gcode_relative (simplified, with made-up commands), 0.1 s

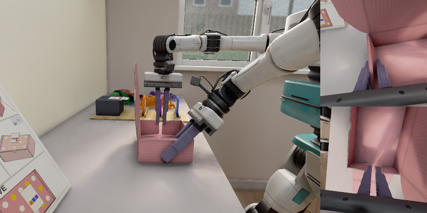R 555 -101 65, 1 0 -100, 100 4 1, 12. L 545 106 26, 67 6 -74, 4 -100 -5, 16. Camera 585 652 277, -3 -98 -21, -100 3 3

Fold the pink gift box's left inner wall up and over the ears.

T1 G91 G1 X0.0 Y0.0 Z0.0 A0.0 B0.0 C0.0 S14.5
T2 G91 G1 X0.0 Y-0.1 Z0.0 A-0.1 B0.0 C0.2 S13.2
